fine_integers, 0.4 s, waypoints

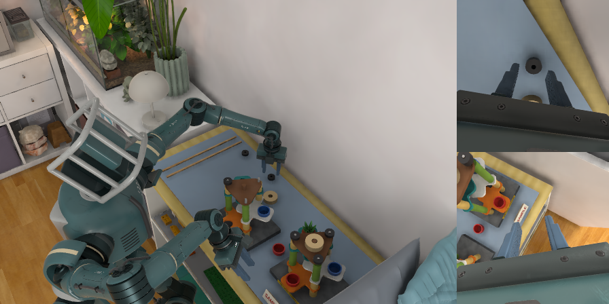R 475 -61 280, 50 -2 -87, -4 -100 0, 40. L 436 563 56, 0 0 -100, 100 -4 0, 45. Base. Camera 654 -850 1480, -20 71 -68, 97 24 -3
47519,-6108,27951,30239,-580,8054,4003,43560,56272,5561,-22649,-21768,-6,4529,0,0,0

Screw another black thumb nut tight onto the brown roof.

47507,-6097,27958,30237,-580,8049,4003,43680,56198,3029,-23280,-21085,10,4529,8,-9,2
